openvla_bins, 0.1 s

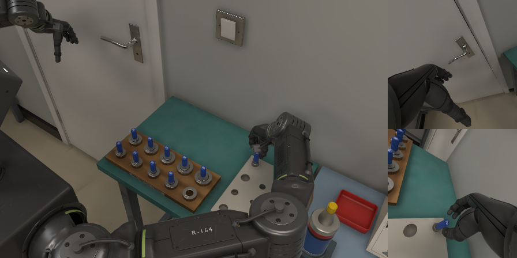R 182 61 1001, 0 69 72, -30 -69 66, 27, tips 12 20 104, 20 59 105, 5 59 105, -8 33 55, -18 33 50. L -371 -232 1027, 0 70 72, -25 69 -68, 81, tips 13 10 103, 18 -89 104, 3 -90 105, -11 -90 102, -24 -88 86. Base. Camera 846, 0 -69 -72

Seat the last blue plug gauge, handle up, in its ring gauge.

128 135 135 128 128 128 60 128 130 128 128 126 128 128 126 128 128 128 128 128 128 128 128 128 128 128 128 128 255 128 128 128 128 128 128 128 128 128 128 128 128 128 128 128 128 128 128
